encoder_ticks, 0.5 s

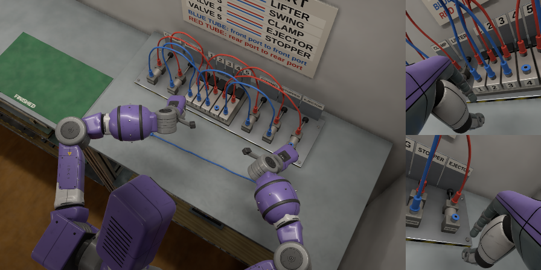R joints 137 41 -109 92 55 -67 87, 671 -205 114, 18 1 -98, 91 -39 16, 11, tips 15 28 124, 15 65 126, 6 43 74, -10 40 66. L joints 133 40 -102 95 54 -76 91, 651 189 112, 15 -2 -99, -88 -46 -12, 10, tips 15 -29 124, 15 -65 125, 6 -43 74, -10 -41 66. Torso joints 357. Base. Camera 64 -297 1482, 36 25 -90, 52 -86 -3
3607,2512,806,3098,2678,1285,3035,11,15,28,124,15,65,126,6,43,74,-10,40,66,3562,2509,883,3135,2666,1187,3078,10,15,-29,124,15,-65,125,6,-43,74,-10,-41,66,357,0,0,2048

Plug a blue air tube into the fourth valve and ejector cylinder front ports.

3668,2519,684,3199,2637,1189,2800,11,15,28,124,15,65,125,6,44,75,-10,40,66,3625,2540,767,3245,2641,1062,2840,10,14,-28,124,15,-65,125,6,-44,73,-10,-41,66,358,0,0,2048
